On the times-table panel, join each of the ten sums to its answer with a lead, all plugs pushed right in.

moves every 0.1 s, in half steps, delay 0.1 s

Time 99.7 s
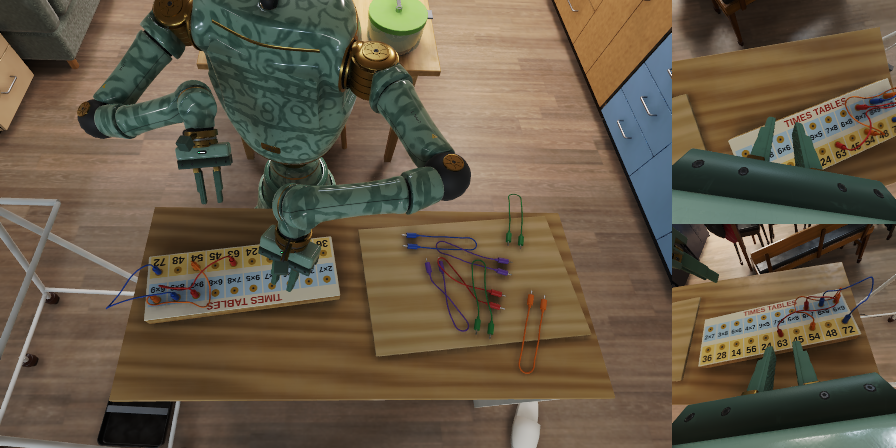C562 R439694365510570430401499485025e368683415 L485699318488594469405499532025e561650358

L576502494535438492500
L578502494534438498500
L580502494533438502500
L580502494531438505500
L580502494528436507500
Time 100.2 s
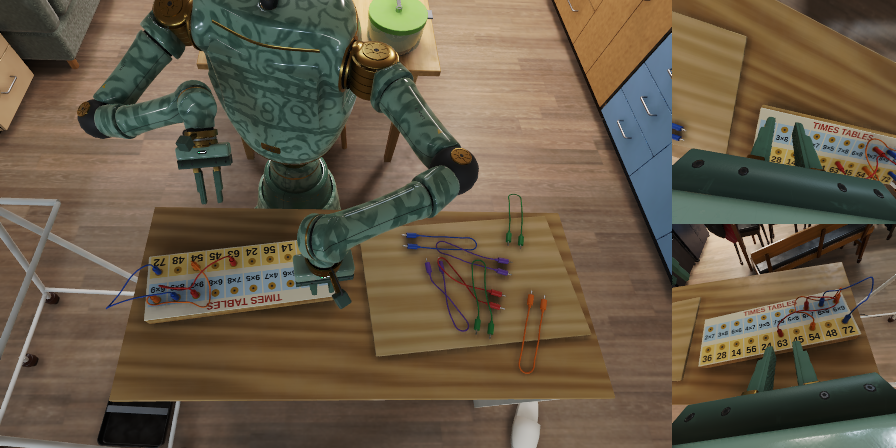C562 R439694365510570430401499485025e368683415 L507699316500600498404499472025e565649360

L580504494524436510500
L582504493523436512500
L582502491519434515500
L582504493515434516500
L582504493511434514500
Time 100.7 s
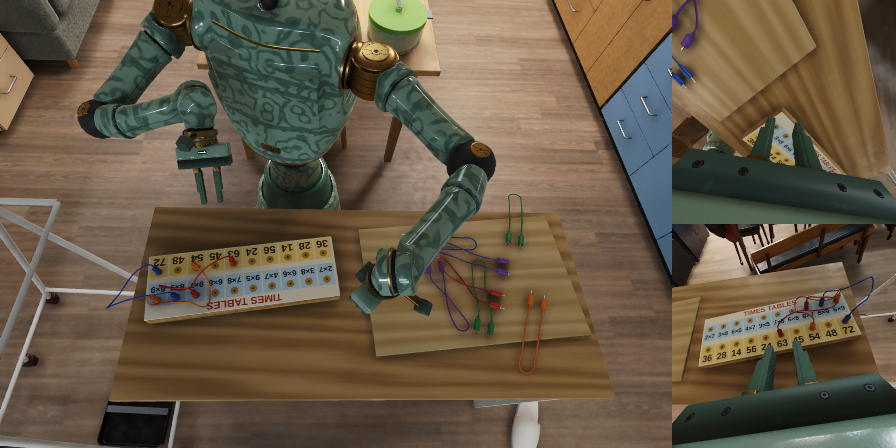C562 R439694365510570430401499485025e368683415 L530701313483598513439500420025e577653368

L584504493509434515500
L584504493505434515500
R493500495502502500500 L584506493502432514500
R482498489504502499500 L584506493502432512500
R468498481506500501500 L584506493500432510500
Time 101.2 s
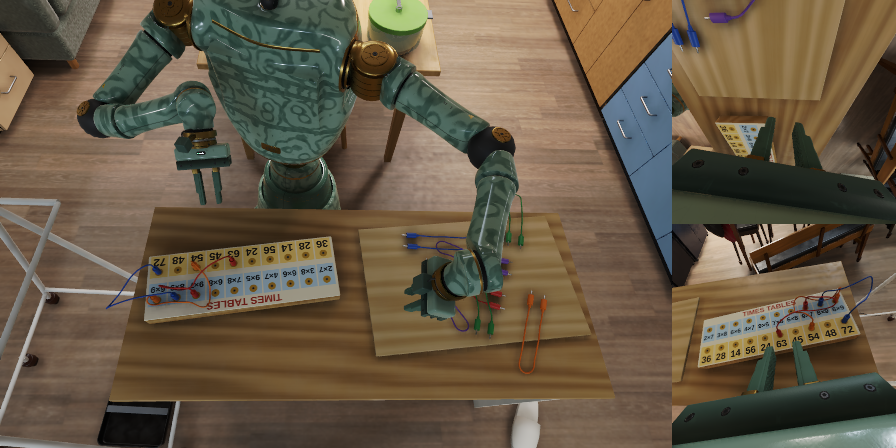C562 R437694364510572431401500486025e366682416 L553702311465594500501500400025e590656381

R457498473508500501500 L586506493498432511500
R452498468510500500500 L586508493496432509500
R449496467511500502500 L586510493495432507500
R449496467511500502500 L586512493495430507500
R450498468510500500500 L586514493495430507500
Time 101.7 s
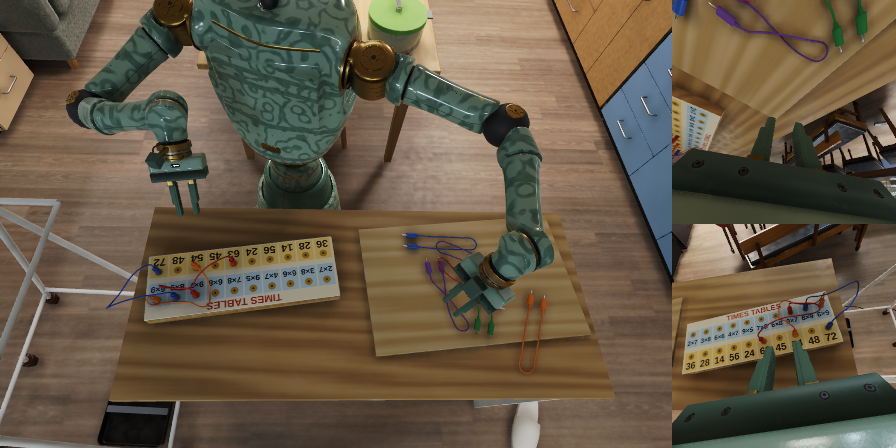C562 R424693355509578438401500486025e360679420 L577705309466590473562500422025e600653396

R450498468508500501500e490496510 L584518493495432505500
R452496468509500503500e493496505 L580522494492436503500
R459498473509500503500 L572530493492442503500
R470498481506502501500 L558538494494454503500
R482498489 L536544498496470501500
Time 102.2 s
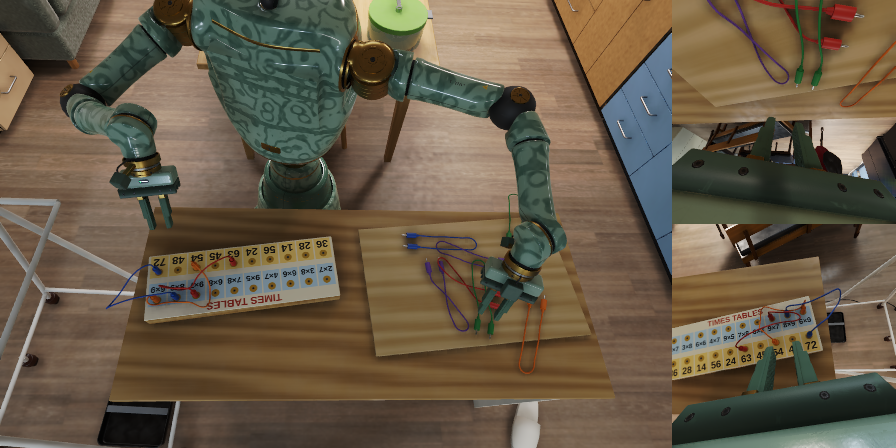C562 R412693348508583445401500486025e358677422 L598713306484587453595500468025e603651403

R491498496 L514550499
R498498500500500500500 L502548502500498500500
L500538502
R500500500 L500522500
hold
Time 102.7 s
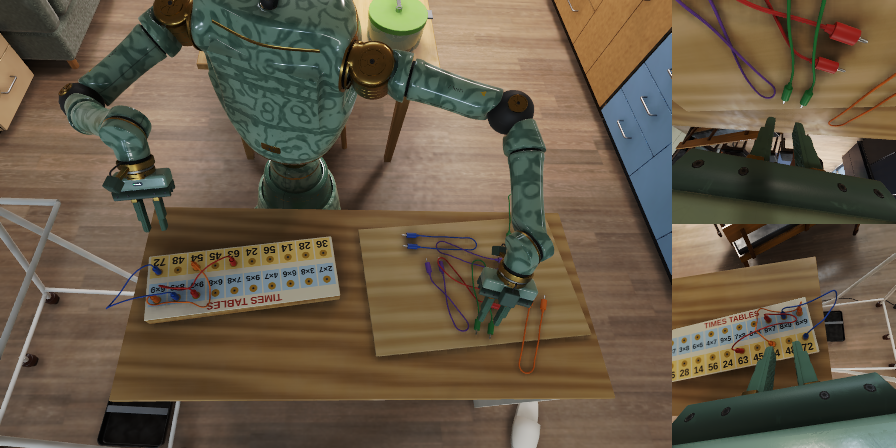C562 R411693347508583445401500486025e358677422 L600724306486587452596500473025e602653401

hold
L500502502
L499516504
L497534507500502500500
L497548509500504500500
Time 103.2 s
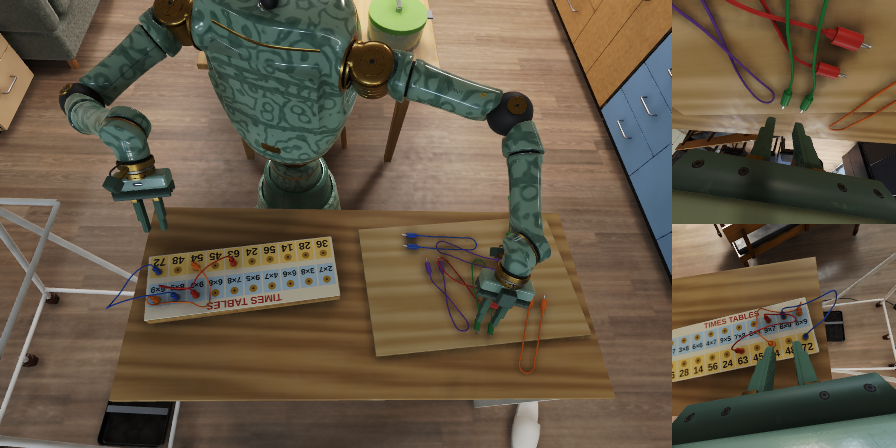C562 R411693347508583445401500486025e358677422 L599728307486587452596500472025e602654400

L499554508
L499546506
L500532502
L500516502
L500502502500500500475
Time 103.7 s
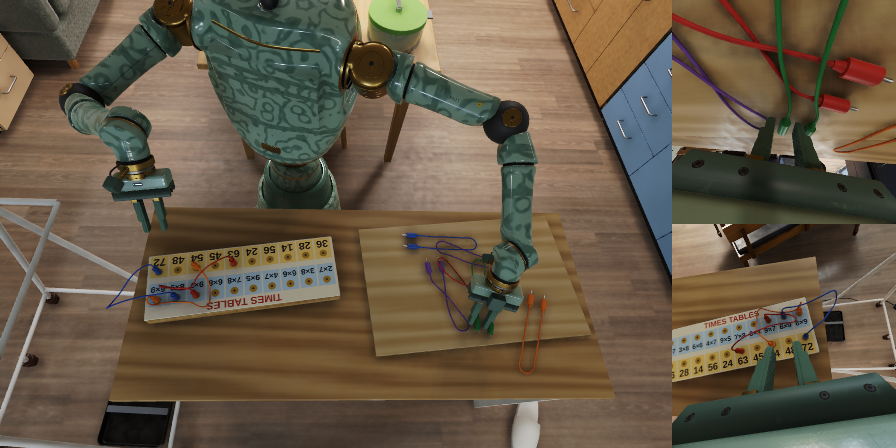C562 R411693347508583445401500486025e358677422 L599739308486587452596500471025e600656398

hold
hold
hold
hold
hold
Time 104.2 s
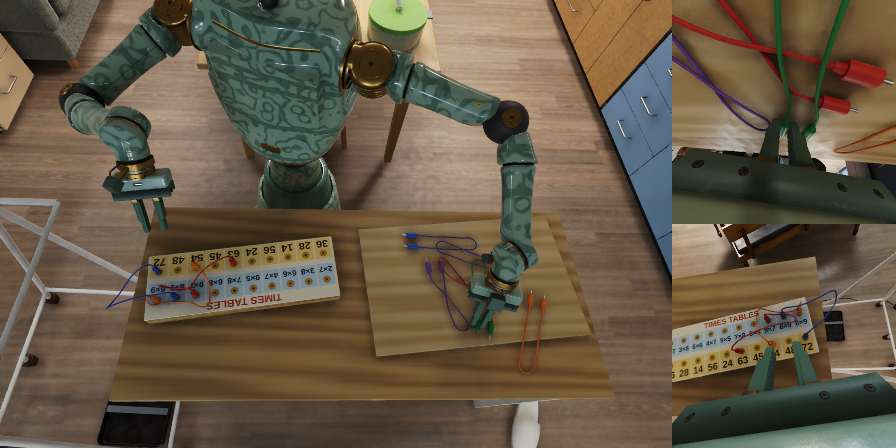C562 R411693347508583445401500486025e358677422 L599739308485587452596500471012e600656398

R500498502500500500520 L500498500
L500488500
L500472500
L498446502502504500500
L498422500506508497500
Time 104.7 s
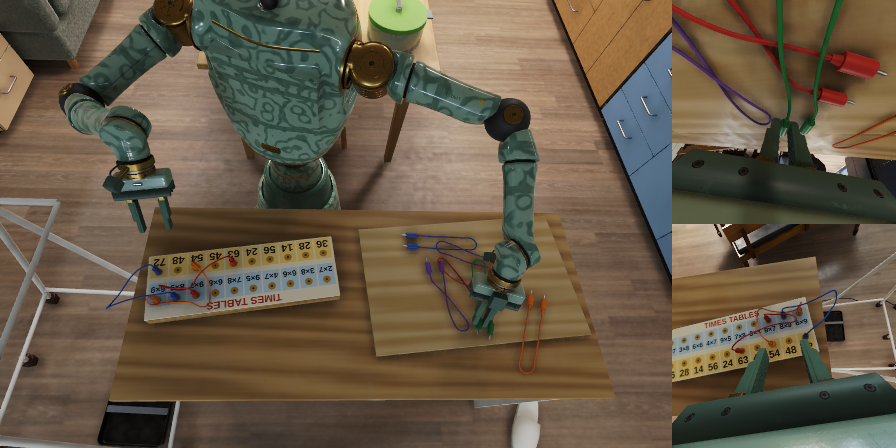C562 R411693347508583445401500486045e358677422 L599732308485587453595500470012e601654400

L498400500511514496500
R500500500 L500382500519524493500
L500378500528534487500
L498380500533542482500
Re500502500 L491388497536548475500e448498406
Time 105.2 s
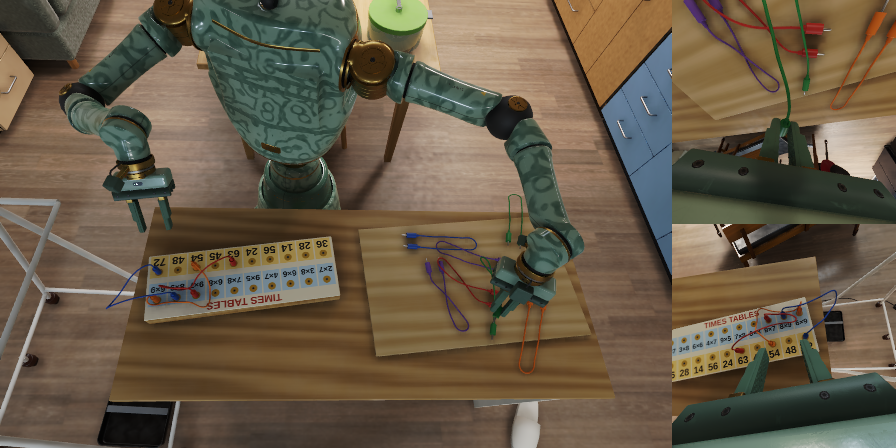C562 R411693347508583445401500486045e358677422 L599702308485596475584499446012e598653393

L483388495539554471500e429470391
Re500500500 L469374487538560463500e411436392
Re500500500 L454372482535562457500e402410408
L445370477530562452500e401398435
L438368475523562449500e401394457
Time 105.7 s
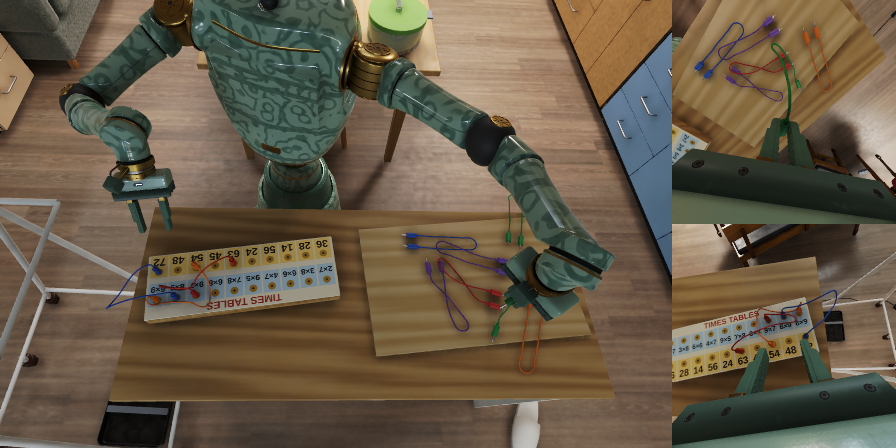C562 R411693347508583445401500486045e358677422 L590669304517598508542500409012e576636369

L426372473515562448500e409398478
L413372471508562446500e415404493
L399380471504562444500e426416507
L392400475498560445500e446438514
L386426476491562451500e469454518
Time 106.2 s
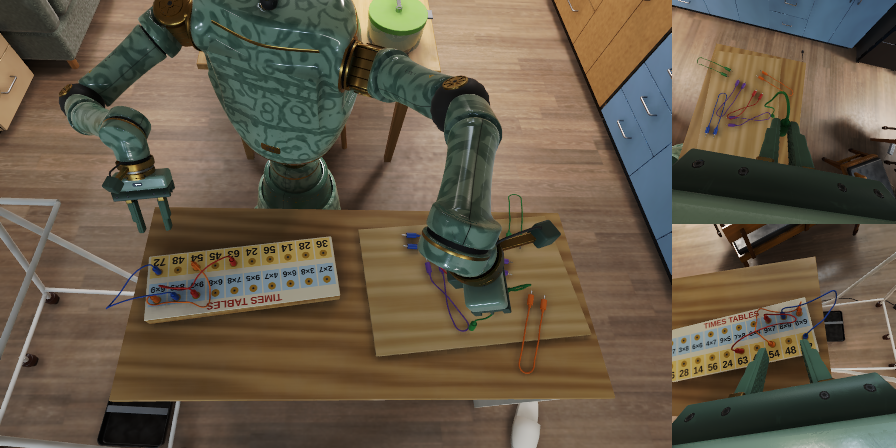C562 R411693347508583445401500486045e358677422 L564636296564576489484500401012e554612368

L382452479486564458500e489470516
L379474485486564466500
L381490491486562476500
L379498495488562488500e510494508
L380500501493564495500
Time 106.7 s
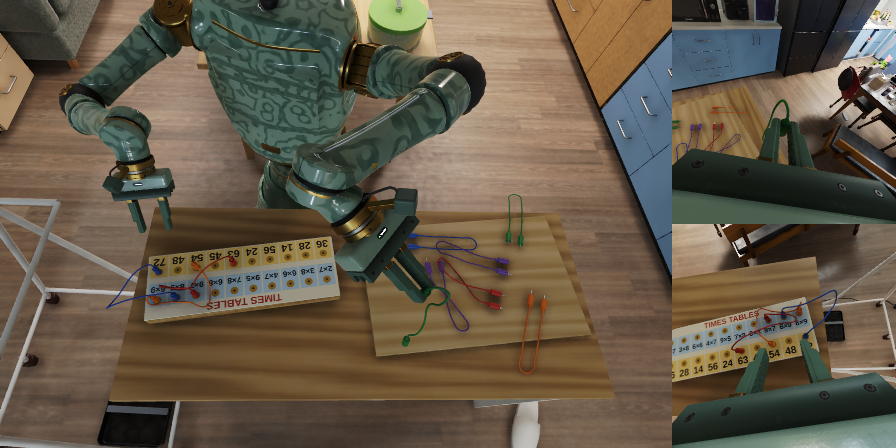C562 R411693347508583445401500486045e358677422 L531629292562551440430501428012e553606371

L377500508498564498500
L376502512498564502500
L377502516500564502500
L378500522500564502500
R510502498496500499500 L381498528500564502500
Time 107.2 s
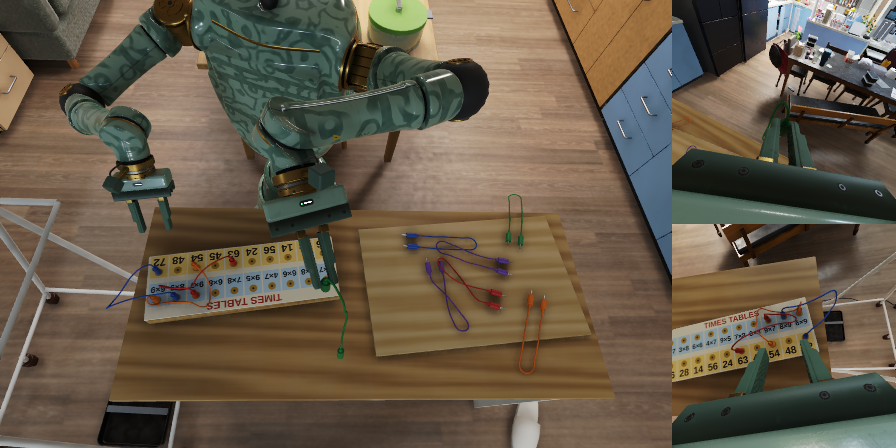C562 R411693347508583445401500486045e358677422 L496630297517550415402502482012e555610369

R525510491487500498500 L388498530500564502500
R542518484479500498500 L394498531501564504500
R555522480473500497500 L402498532501564504500
R559522477469498495500 L412500532500564502500
R563524476469498495500 L421498533500564502500
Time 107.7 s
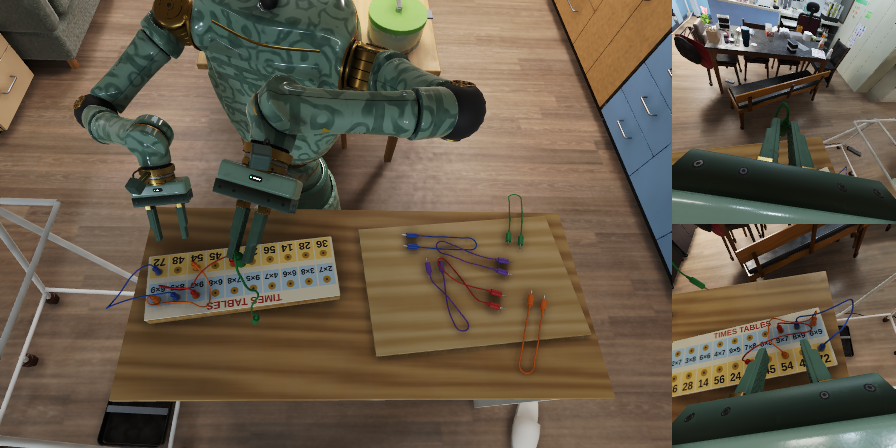C562 R423698342510570430401500486045e364688422 L467630306465550421409502541012e556618365

R563526478469500495500 L428498529502564502500
R561524479469500495500 L438498526502564502500
R553520480471500495500 L447498524500560502500
R540516487477500496500 L455498520501556504500
R525510493486498499500 L462496517501548504500
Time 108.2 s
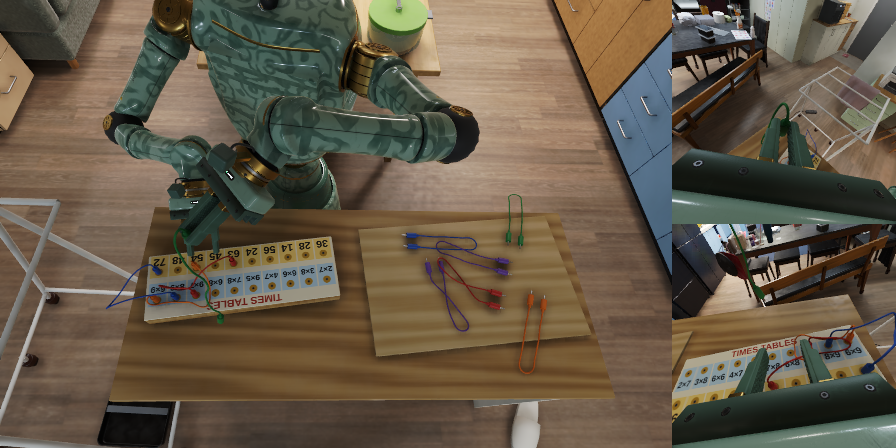C562 R438704336512549414401500486045e374700423 L450630314427551454447501585012e555627360

L472496511500538502500
L481498507500526502500
L487500506500516502500
L494498503500510500500
L498498502500504500500
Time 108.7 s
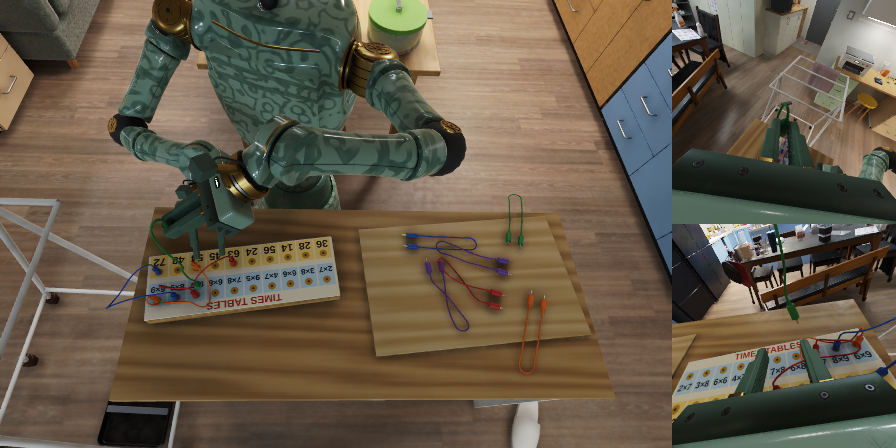C562 R439705336513547413401500485045e375701423 L444630317418550473469500595012e551631358

hold
hold
hold
hold
hold
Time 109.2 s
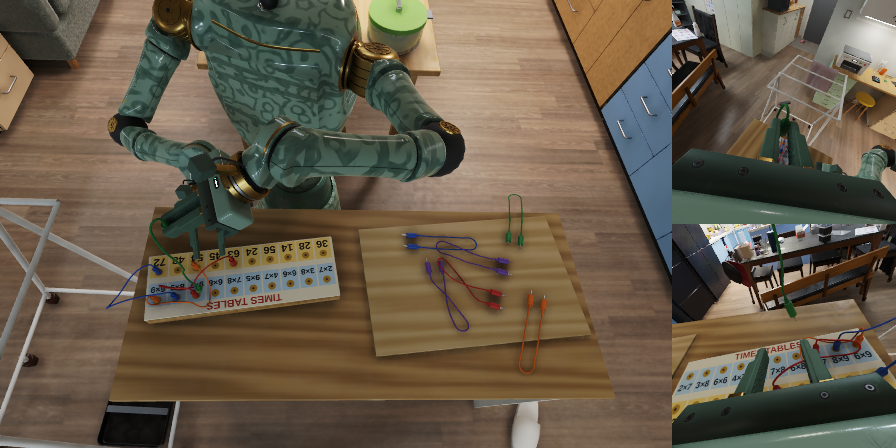C562 R439705336513547413401500485045e375701423 L444630317418550473469500595012e551631358

hold
hold
hold
hold
hold
